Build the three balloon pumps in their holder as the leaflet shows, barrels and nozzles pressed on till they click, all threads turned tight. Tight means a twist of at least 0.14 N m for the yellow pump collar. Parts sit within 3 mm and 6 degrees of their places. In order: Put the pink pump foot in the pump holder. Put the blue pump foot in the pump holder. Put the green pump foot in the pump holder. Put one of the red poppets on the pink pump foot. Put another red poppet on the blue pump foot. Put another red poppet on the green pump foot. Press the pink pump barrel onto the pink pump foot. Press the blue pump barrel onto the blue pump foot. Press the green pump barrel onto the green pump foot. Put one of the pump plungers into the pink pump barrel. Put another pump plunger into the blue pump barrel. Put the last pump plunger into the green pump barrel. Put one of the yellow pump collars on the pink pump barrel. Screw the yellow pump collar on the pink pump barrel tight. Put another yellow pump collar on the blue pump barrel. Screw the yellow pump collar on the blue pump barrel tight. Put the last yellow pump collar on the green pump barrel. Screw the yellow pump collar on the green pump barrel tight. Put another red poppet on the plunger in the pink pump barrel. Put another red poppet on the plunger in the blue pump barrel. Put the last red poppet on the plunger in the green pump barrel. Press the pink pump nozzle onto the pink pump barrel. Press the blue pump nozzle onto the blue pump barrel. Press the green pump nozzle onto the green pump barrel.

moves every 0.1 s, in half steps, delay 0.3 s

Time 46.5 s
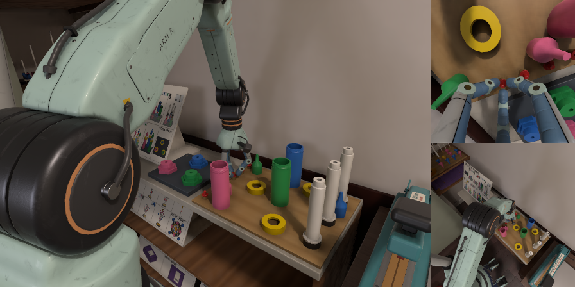C524 R509605433500600500401500513013t500485646i513507647m487507646e492479377

Rt500504500i495497500m504498500
Rt500501500i499499499m501500500
Rt500502498i495497496m504498497
hold
Rt500503498i496497497
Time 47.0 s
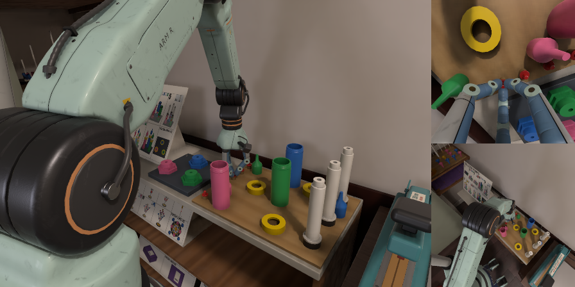C524 R509605433500600500401500513005t500490647i509505648m491505647e492479377

Ri496498498
hold
hold
R500486500
R496472502
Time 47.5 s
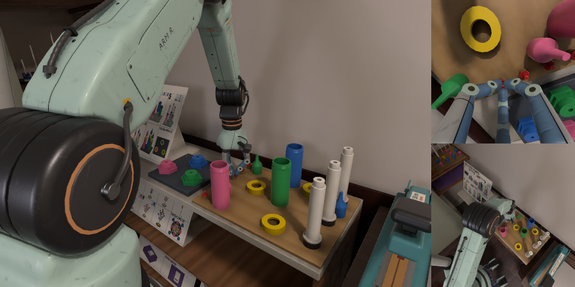C524 R509605433500600500401500513004t500490646i508505646m491505646e492479377

R475460508
R449454515
R424458524500502500500
R407466529
R398474533501502502500
